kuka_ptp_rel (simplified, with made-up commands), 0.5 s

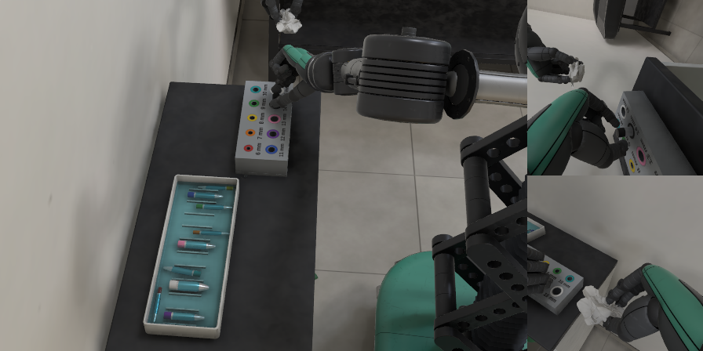R joints 88 75 -98 107 -89 35 -156, 500 -238 119, -7 37 -93, 98 22 1, 9, tips 13 29 125, 24 54 126, 6 50 127, -10 43 56, -22 42 51. L joints 107 15 -131 105 9 -30 54, 490 -78 67, 66 2 -75, -6 100 -2, 11, tips 15 -29 124, 15 -65 125, 7 -44 69, -10 -42 60, -21 -40 55. Torso joints 309. Base. Camera 385 897 960, 9 -65 -75, -99 -13 0

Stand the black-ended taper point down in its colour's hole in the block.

R: GRIP(0.0)
L: PTP_REL {A1 7.45, A2 0.79, A3 0.30, A4 4.72, A5 6.65, A6 0.47, A7 -1.51}
L: SET_middle({middle_x 0.1, middle_y 0.0, middle_z 0.6})
L: SET_ring({ring_x 0.1, ring_y 1.8, ring_z 4.9})
L: SET_little({little_x 0.2, little_y -0.3, little_z 3.4})
